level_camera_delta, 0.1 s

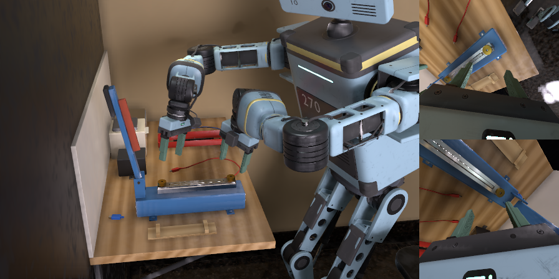R -127 639 1222, -19 97 -11, -53 -20 -82, 71. L 63 641 1169, -18 98 11, 71 20 -67, 70. Base. Camera 811, 0 44 90, 100 1 0

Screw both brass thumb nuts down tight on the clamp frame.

R522471531494488517507 L503470471510500516507 B500500500
